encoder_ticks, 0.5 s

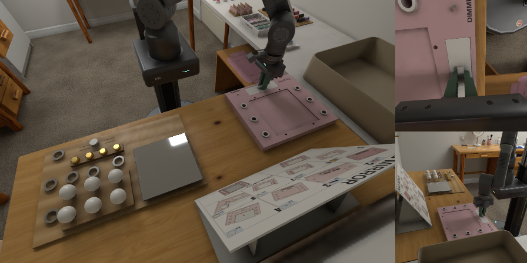R joints -52 48 97 1 36 -40, 388 317 40, -2 0 -100, -100 -1 2, 11. Torso joints 464. Base. Camera 859 -136 553, -56 19 -81, 36 93 -3
1458,2597,3146,2062,2455,1596,11,464,0,0,2048

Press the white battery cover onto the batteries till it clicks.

1453,2614,3155,2047,2421,1615,0,463,0,0,2048
